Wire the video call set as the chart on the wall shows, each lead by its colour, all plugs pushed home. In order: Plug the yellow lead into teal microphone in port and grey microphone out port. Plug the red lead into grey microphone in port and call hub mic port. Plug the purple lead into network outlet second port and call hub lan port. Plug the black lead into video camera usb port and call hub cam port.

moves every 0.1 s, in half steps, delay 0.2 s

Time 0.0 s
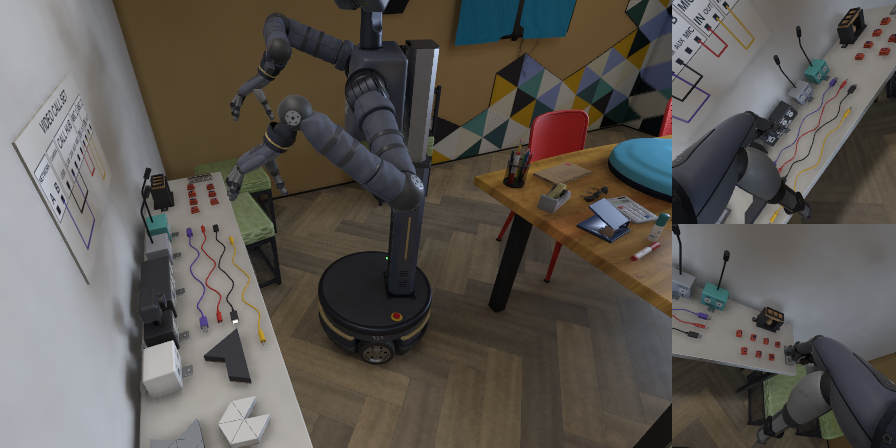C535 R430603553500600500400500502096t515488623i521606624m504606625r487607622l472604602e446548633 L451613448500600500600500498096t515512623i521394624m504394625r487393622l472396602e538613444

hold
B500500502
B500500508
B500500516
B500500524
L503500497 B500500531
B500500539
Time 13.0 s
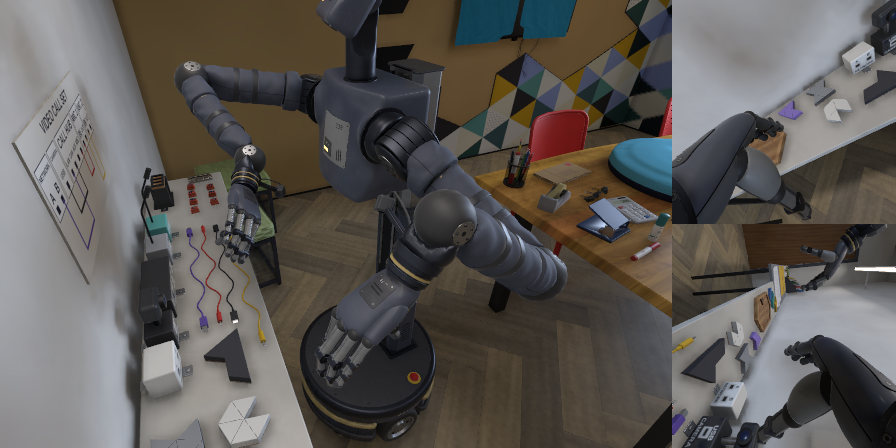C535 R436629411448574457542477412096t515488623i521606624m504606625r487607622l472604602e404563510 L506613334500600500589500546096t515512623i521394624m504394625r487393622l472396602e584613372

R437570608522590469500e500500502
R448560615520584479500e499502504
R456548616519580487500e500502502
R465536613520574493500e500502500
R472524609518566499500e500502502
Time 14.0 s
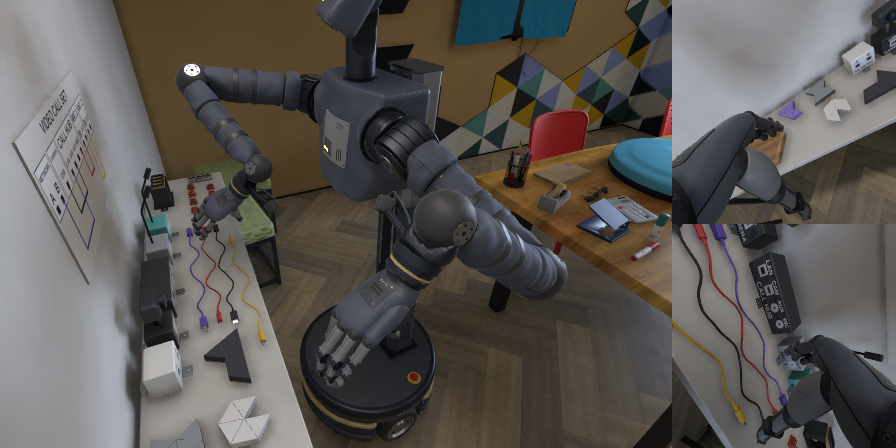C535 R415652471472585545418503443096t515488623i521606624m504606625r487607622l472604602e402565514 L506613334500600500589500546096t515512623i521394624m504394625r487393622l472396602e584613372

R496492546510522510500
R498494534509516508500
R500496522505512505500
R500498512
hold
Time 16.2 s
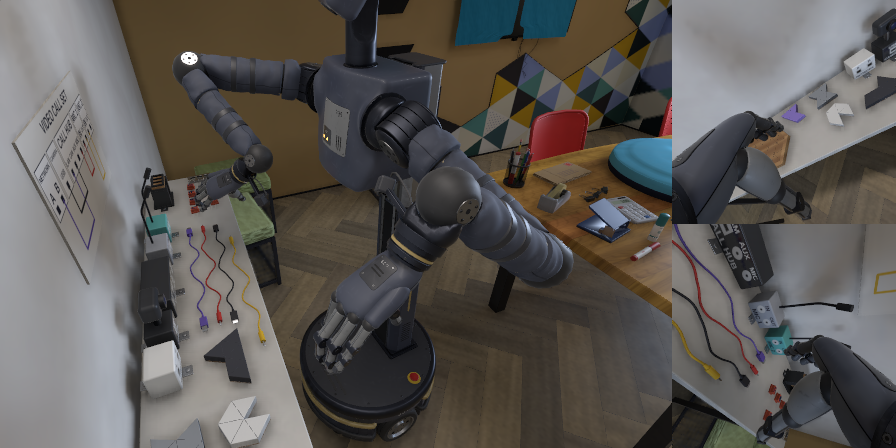C535 R414643484476579557408500461096t515488623i521606624m504606625r487607622l472604602e402557514 L506606334500600500589500546096t515512623i520394624m504407625r487401622l472398604e584606372

R500500500 Lm502527461r502538451l505550456
Lm501508479l503523458
Lm500502493r501501488
Lm500501495r501500497l500499491
Lm500500496r501500498l500499496
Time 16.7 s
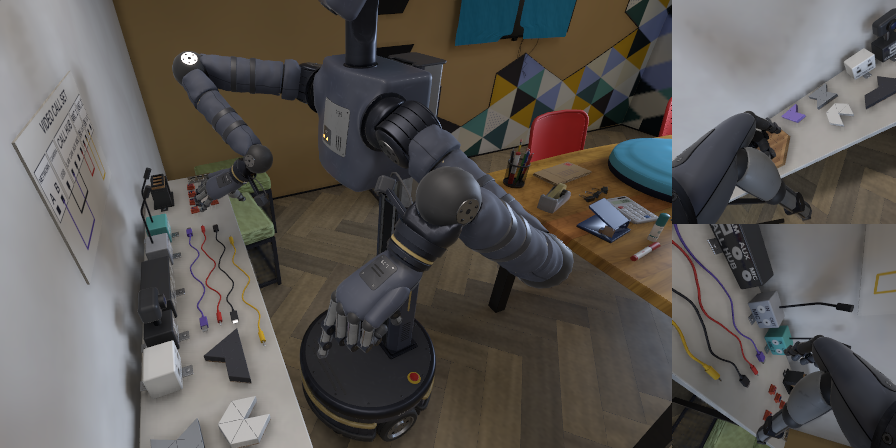C535 R414643484476579557408500461096t515488623i521606624m504606625r487607622l472604602e402557514 L506606334500600500589500546072t515512623i515395624m506456579r489460572l478462566e584606372

Rm500499500 Lr500500498l500499497
Ri498500500m500485500r500492501l500499501 Lr500500496
Ri496500500m500453485r500462496l502480507
Ri495500500m501445465r502437471l505448498 Lr500500498
Rm502458453r502446450l507437471
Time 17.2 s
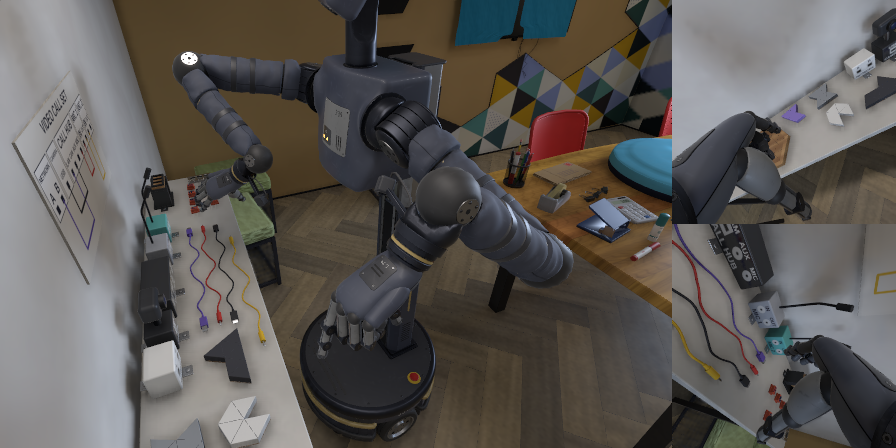C535 R414643484476579557408500461096t515488623i520606624m504597625r487602622l472603603e402557514 L506606334500600500589500546072t515512623i515395624m506456574r490460567l478461560e584606372

Ri498500500m502482464r502473451l505458452
Rr501495472
hold
hold
Rm500500499r500500499l501500498
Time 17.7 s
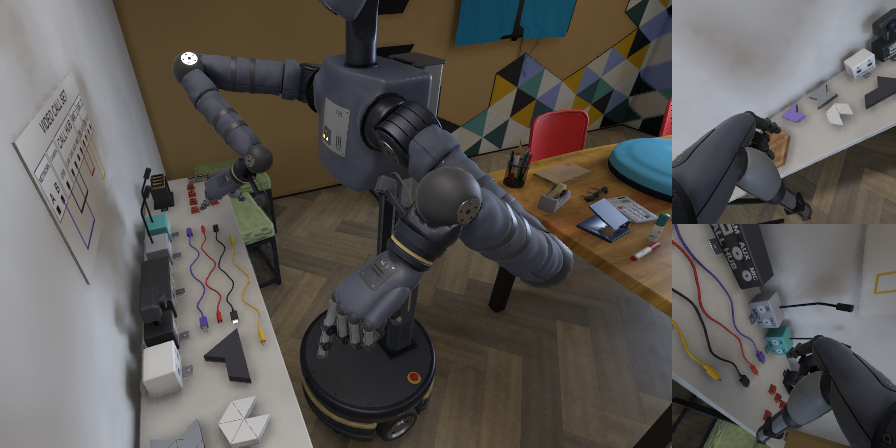C535 R414643484476579557408500461072t515488623i516605624m506544575r490540568l478538563e402557514 L506606334500600500589500546072t515512623i515395624m506456574r490460566l478461560e584606372

hold
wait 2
R500504500t500508501i500492501 L495510507498500500500t500492502i500514502
R500512500t500512501i500489501 L487524514496500497500t500488501i500517498
R500520500t500512501i500488501 L477542526492502497500t500489501i500515496
R500528500t500511498i499487492 L469558535489502496500t500490498i500512486
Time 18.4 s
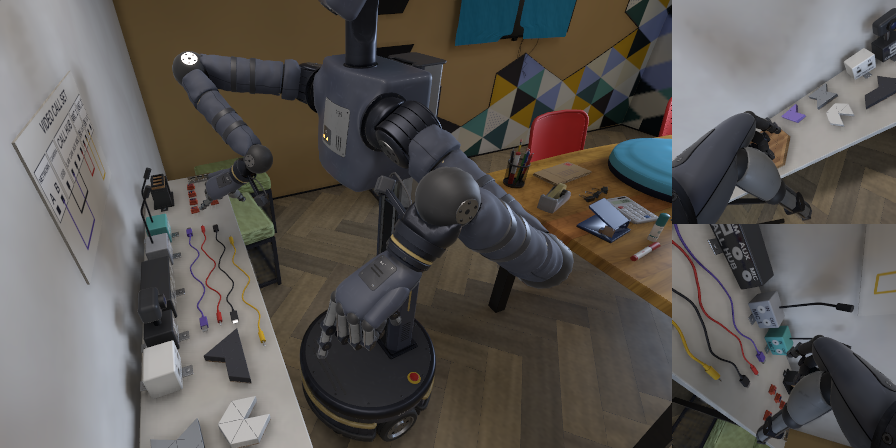C535 R414643484476579557408500461065t515492624i516600625m506544574r490540566l479539560e402558513 L505607335500600499589500546064t515508624i515403625m506456574r490460566l478461560e584606372

R500534498500502500500t500511491i500486486 L461576544487502494500t500491494i501512485
R500540498t501513483i501488483 L454586550485502493500t500488486i501511488
R502542498t500510485i501490490 L449586554485502493500t500489484i501510495
R502542500t500511490i501490496 L447580557483502493500t501488488i501510499
R500536500t501511496i501490499 L449566556483502493500t501488494i500505500
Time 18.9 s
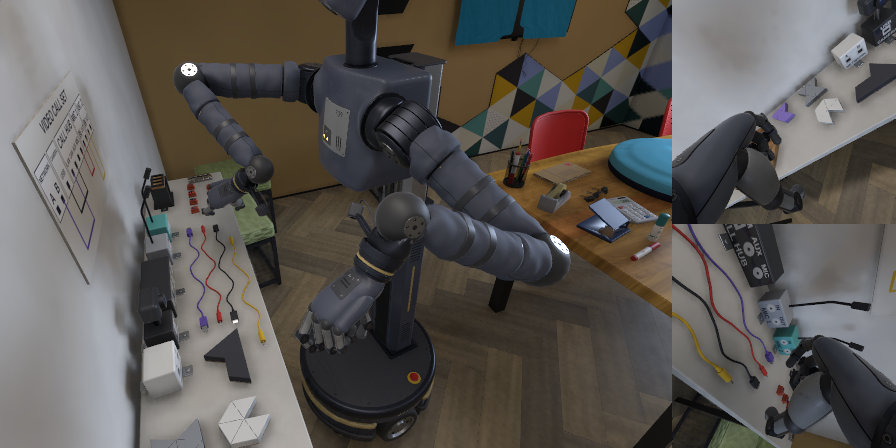C535 R414652484477579557407500462033t517513613i516578610m506544574r490540566l479539560e402566510 L495626346506599488590500544033t516489615i516425608m506456574r490460566l478461560e586609376

R500532500t502510499i501494500e503518486 L454550551485502493500t501490498i500505500e469458448
R500528498t501508500i501495500 L457544547485502493500t501493500i500501500
R500522498t500499499i501496498r500501499l500501499 L461540544485502495500t500497498i501508497m500500498r500499498l500500499e444486453
R500516500t500508496i502487494m500500497r500500498l500500498 L464532540487500495500t500502500i500502500m501500500r500499500l501500500e440542481
R500516500t500500499i500499500m500500501r500501500l500500499 L466530542489500494500t500499500m500500501e437586511
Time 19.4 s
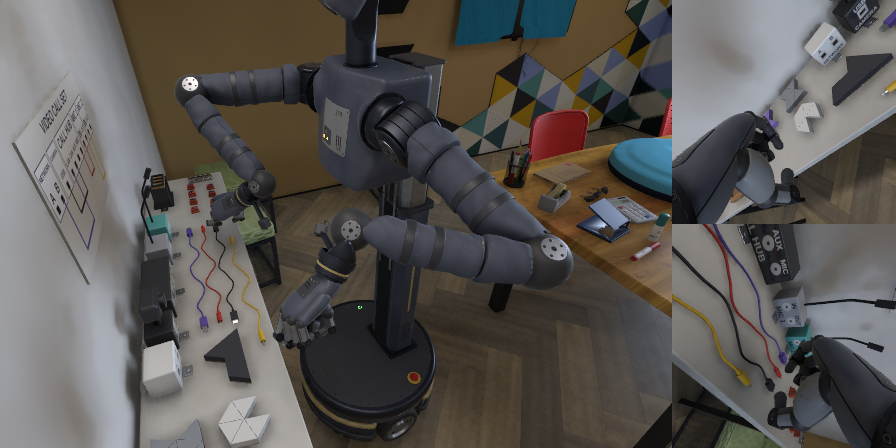C535 R414661483477579557407500462014t517527607i517567608m506544574r490540566l479539560e403572507 L483642359513595472590500543014t517474607i517433608m506456574r490460566l478461560e576602363

R500514500t500501501m500500501r500500501 L458534549487502492500t501497501m500500501r500500501e426618537
R500512500l500500501 L444546563481504490500t501491497i502508496m500500499r500500499l500500499e405628554
R500510500t500500501 L432554573477504490500t500499500i500499500m499500500r500501500l499500500
R500506500t500501500 L429556578477504490500t500500501i500498501m500500501
R500502500 L433554575479504490500t500502501m500500501
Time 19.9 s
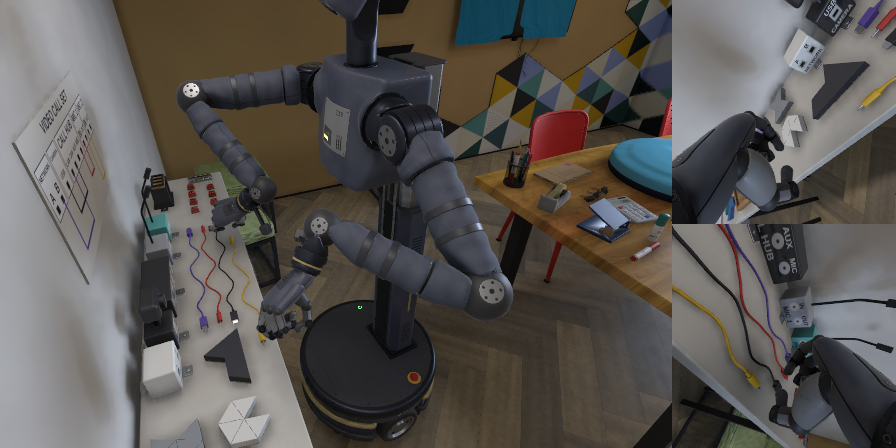C535 R414665483477579557407500462012t517528606i518565607m506544574r490540566l479539559e403575507 L471652372519589459591501542007t518469605i519439606m506457573r490459566l479461559e553630373

L443548565483502493500l501500500
R502500500502500500500 L456540551489502494500
L469530537492502497500
L480518521494502499500
L492508509498500500500
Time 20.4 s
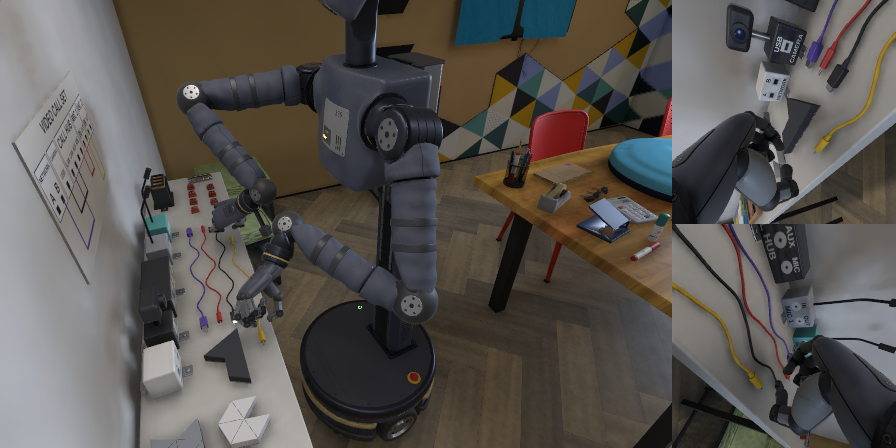C535 R414666483477578558407500462010t517529606i518565608m506544574r490540566l478539560e403575506 L455664389524579444592500540010t518471606i518435608m506457574r490460566l479461560e533643386

hold
hold
R500510502 L502512500
R500524502 L502524500
R502538502 L502538498
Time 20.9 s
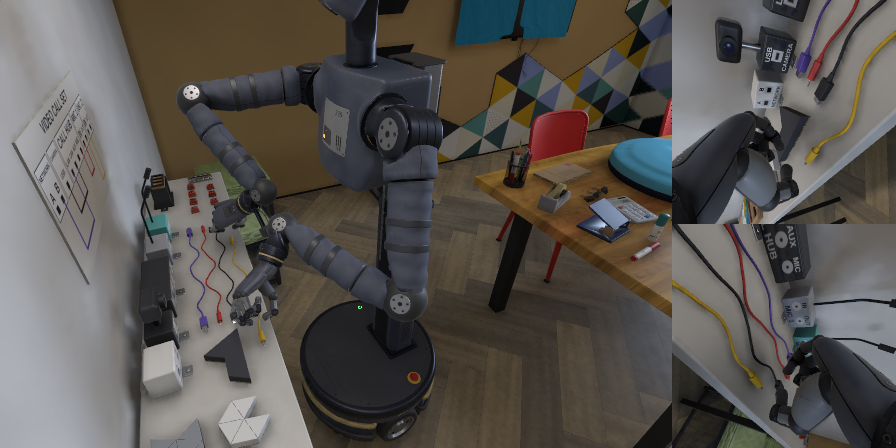C535 R414666483477578558407500462010t517529606i518565608m506544574r490540566l478539560e403576506 L454666390524579443592500540010t518471606i518435608m506457574r490460566l479461560e532644388

R500546502 L502546498
R500542502500502500500 L502542498e508500501
R500532502 L500532500e504500501
R500520500 L498520500e502500500
R500510500e501514506 L500512502
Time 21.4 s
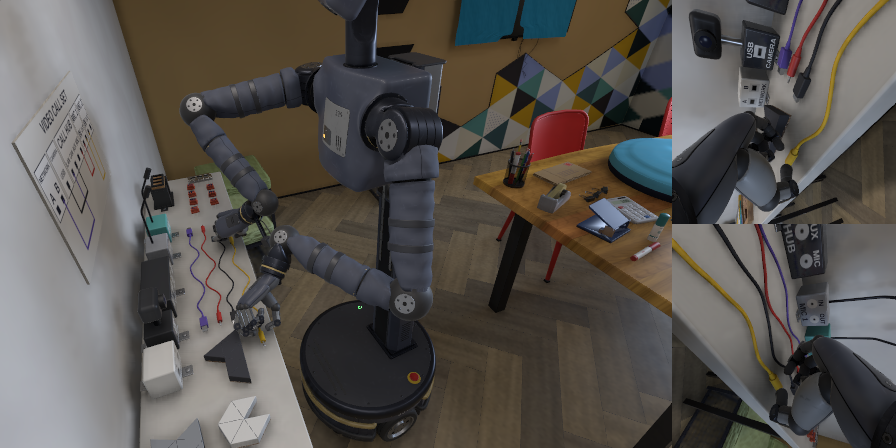C535 R414676484477578558407500463010t517529606i518565608m506544574r490540566l478539560e404584505 L454676390525579443592500540010t518471606i518435608m506457574r490460566l479461560e535644388

R500504500
hold
hold
Rt500505501i500496501 L502506500t500495500i500505500
hold
Ri501495500 L502508500
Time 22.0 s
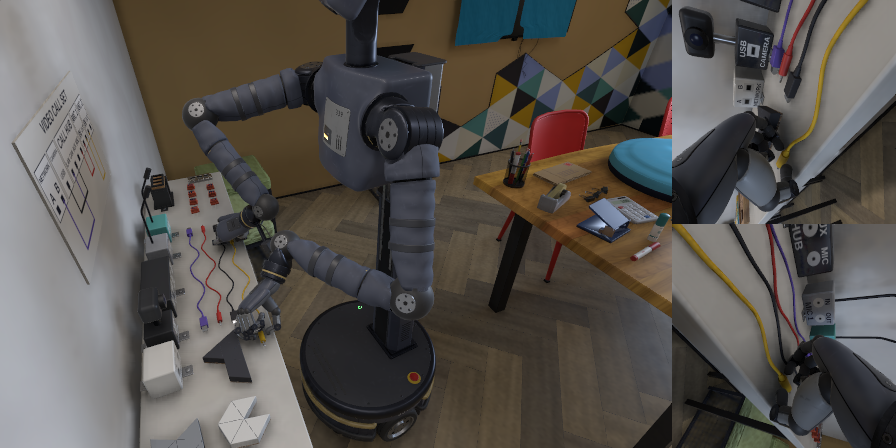C535 R414678484477578558407500463010t517529606i518565607m506544574r490540566l478539560e404585505 L454678390524579443592501540010t517471606i518435608m506457574r490460566l479461560e535644389

Rt501502500i501495500 L502510500i500505500
Ri501495500
Rt501499500i501495500 Lt500499501
Rt500496500i500495500 L504512503t500498501i500505501
Ri500495500
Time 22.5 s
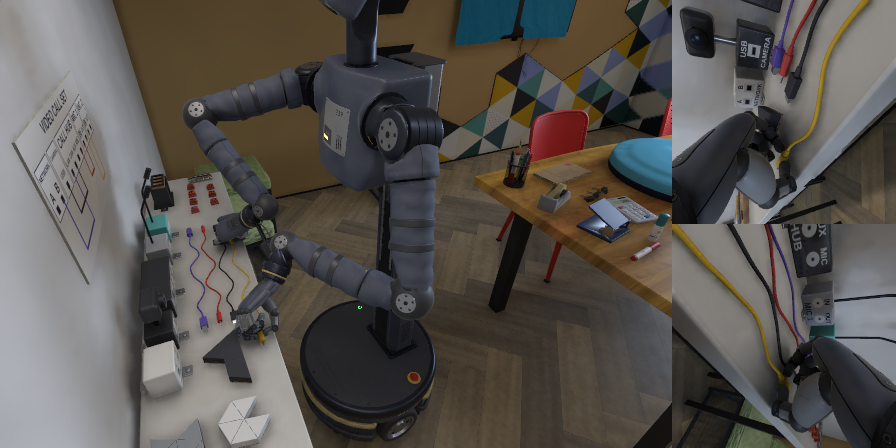C535 R414677484477578558407500463003t517534607i518560608m506544574r490540566l478539560e404585505 L453678390524579443592501540003t517466606i518439607m506457574r490460566l479461560e535644389

Rt500497500i500495500 Lt501498500i501505500
Ri500495500 L506512501501500496500t501497500i501505500
Ri501495500 Lt501502500i501503500
Ri500495500 Lt501498498i501505498m500500499r500499499l500500499
Lt502493496i502509496m500500497r500500497l500500497
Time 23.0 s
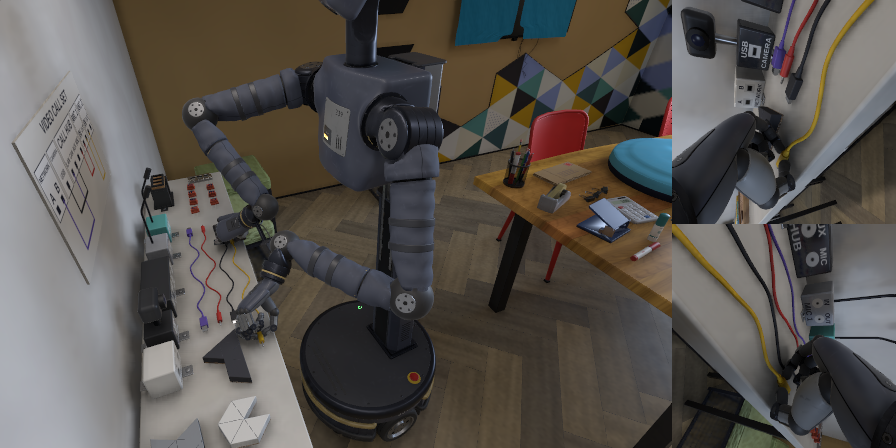C535 R414677484477579557407500463005t517530607i519556608m506544574r490540566l478539560e404585505 L453678390524579443592501540001t517464607i518440608m506457574r490460566l479461560e535644389

Rt500502499i500498499 Lt502489494i502512494
Rt501508497i501494496m500500498r500500498l501501498 Li502511495m500500497r500500497l501500497
Rt501512495i502490494m500500497r500500497 L504512503m500500497r500500497l501499497
R504502503t502513494i503488493m500500497l501500497 L504508503m500500497r500500497
R502494502500500500500m500500497r500500497l501500497 L504502503m500500497r500500497l500500498
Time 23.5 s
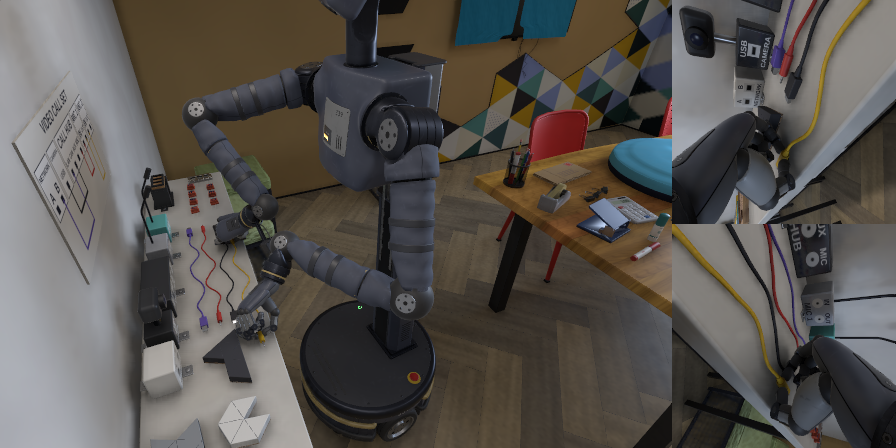C535 R414677484477579558407500463002t517532606i519555608m506544573r490540565l479539559e404585505 L453678390524579443592501540000t517464605i518441607m506457571r490460563l479461556e535644389

R498486502500496500500t501512493i503486492m500500497r500500497 L501492506500502498500m500500497r500500497l500500498
R493474503500490500500t501510494i503488493m500500497r500500497l500500498 L493480515500508498500
R489466506500478500500t500506496i502491495m500500497r500500497l500500498 L480468531500518500500t501491495i501509495m500500497r499499498l500499498
R479468512500464500500t500506497i502492496m500500497l500500498e485466546 L464468554500534500500t500495497i500506497m500500497
R470476517500452500500m500500497r500501497l500501498e484478576 L448472574500546500500t500496498i500505498r500499498
